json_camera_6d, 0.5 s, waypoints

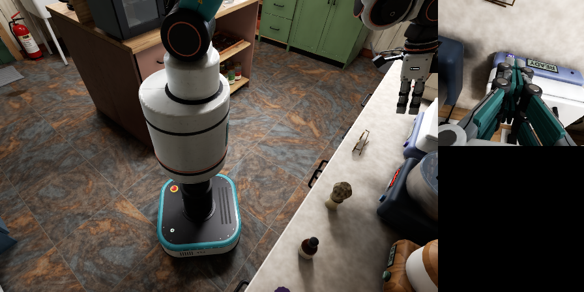R 530 -108 643, 27 79 55, 61 -58 54, 0. Camera 539, 1 -67 -74
{"arm": {"position": [0.530, -0.108, 0.643], "rotation": [-0.744, -0.191, 0.640, 0.611, -0.582, 0.537], "gripper": 0.000}}

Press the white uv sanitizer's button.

{"arm": {"position": [0.540, -0.045, 0.707], "rotation": [-0.744, -0.231, 0.627, 0.625, -0.575, 0.528], "gripper": 0.000}}
